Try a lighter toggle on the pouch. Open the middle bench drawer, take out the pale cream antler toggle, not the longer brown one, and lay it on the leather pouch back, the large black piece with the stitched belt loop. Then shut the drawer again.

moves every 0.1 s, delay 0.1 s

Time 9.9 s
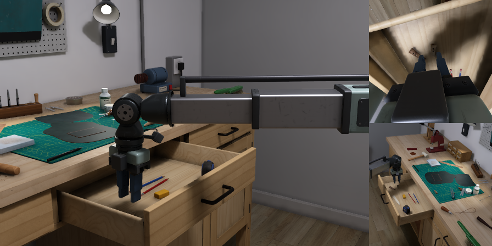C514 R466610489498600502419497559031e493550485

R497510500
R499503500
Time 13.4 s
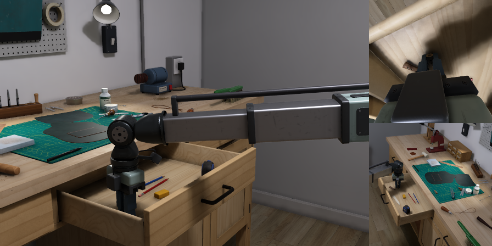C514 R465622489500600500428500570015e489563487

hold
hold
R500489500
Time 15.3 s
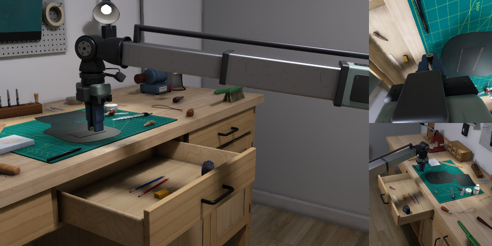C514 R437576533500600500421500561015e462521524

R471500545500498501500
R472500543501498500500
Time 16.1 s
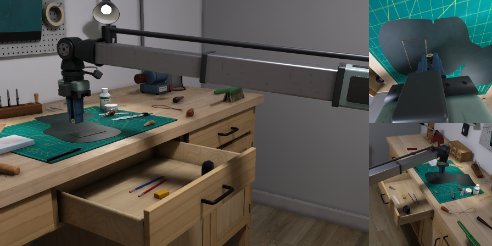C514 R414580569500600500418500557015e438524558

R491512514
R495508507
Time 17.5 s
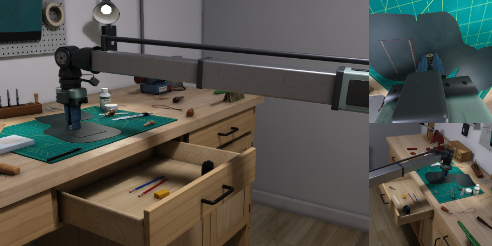C514 R411586574500600500417500556015e434530565

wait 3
R500500500500500500516
hold
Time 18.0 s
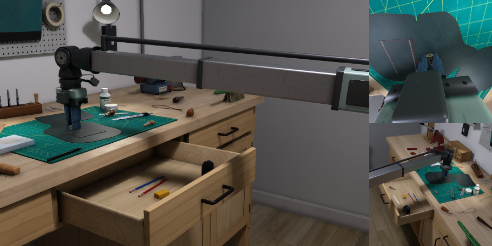C514 R411586574500600500417500556015e434530565

hold
hold
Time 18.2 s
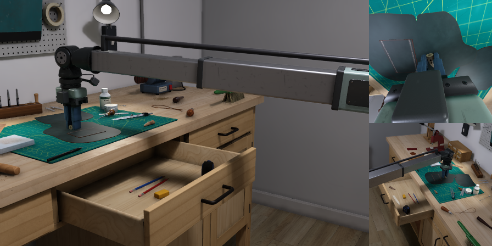C514 R411586574500600500417500556023e434530565

hold
hold
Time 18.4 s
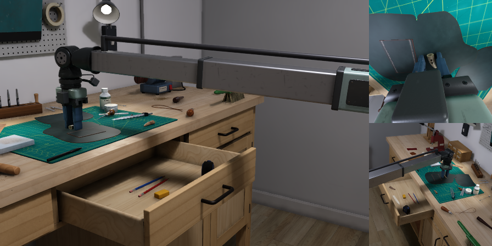C514 R411586574500600500417500556031e434530565

hold
hold
R501489499
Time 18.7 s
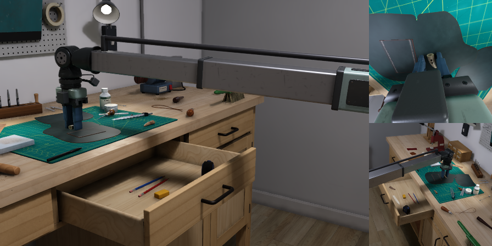C514 R411586574500600500417500556031e434530565

R503478498
R515476490501500501500
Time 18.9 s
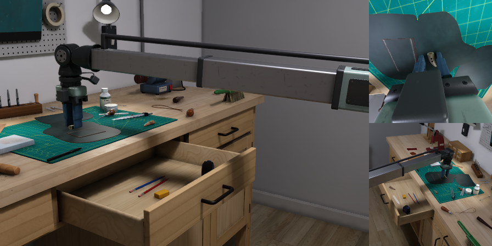C514 R411583574500600500417500556031e434529565

R528481481502500502500
R539488474502500503500
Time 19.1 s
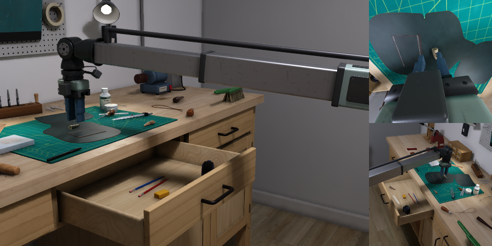C514 R415578571499600501417499556031e437524563

R544496472502500503500
R545500471502500503500
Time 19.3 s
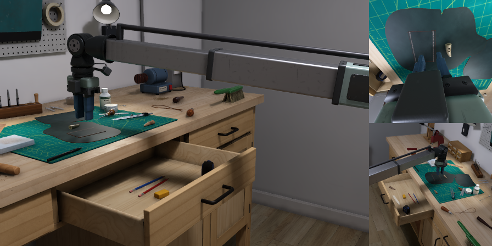C514 R424576565497600502417496556031e446521556

R545500471502500503500
R546501471502500502500
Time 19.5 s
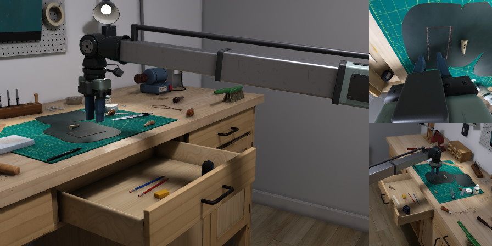C514 R434576559494600504417493556031e458521549

R545502471502500502500
R545503470502500503500
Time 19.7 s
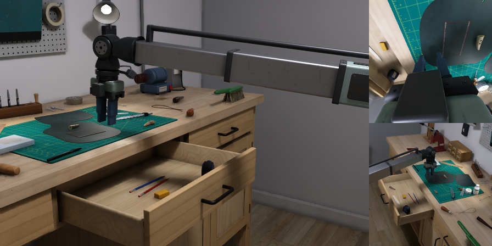C514 R444577552493600505417491556031e469522542

R545504470501500503500
R545505470501500503500
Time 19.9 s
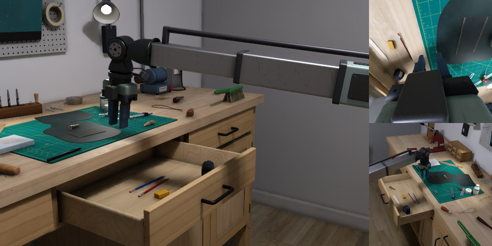C514 R454577546490599507418488555031e480523535

R545506470502500502500
R544507471502500502500
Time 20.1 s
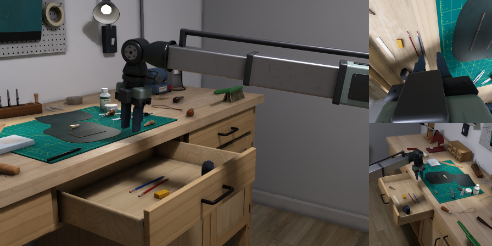C514 R464578539488599508418486555031e492524529

R543508471502500503500
R545509470502500503500
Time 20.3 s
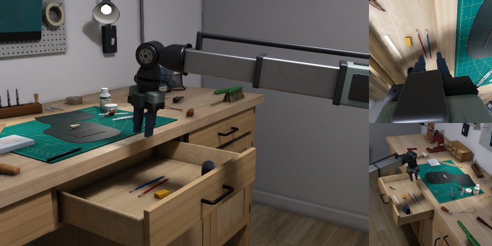C514 R474580533486599510418483555031e502526522

R544510471502500503500
R545510471502500502500
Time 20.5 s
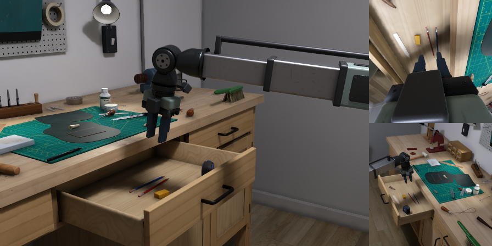C514 R483582527484598511419480555031e514528515

R544511471502500502500
R544511471501500503500
